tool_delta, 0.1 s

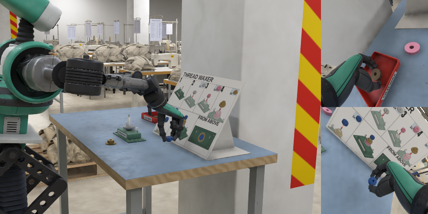R 35 373 1394, 1 100 0, 81 -1 58, 21, tips 15 28 124, 24 64 126, 6 63 125, -10 41 61, -21 40 55. L -11 416 1953, -1 100 -1, -100 -1 1, 44, tips 15 -17 124, 24 -76 125, 6 -76 125, -10 -40 65, -21 -39 60. Base. Camera 438, 0 19 98, 100 -1 0

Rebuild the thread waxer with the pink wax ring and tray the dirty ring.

R500500500500500500485t501504499i499496499m500499500l501500500 L500500487t500500500i500501500m500500500r500500500l500500500 B500500500
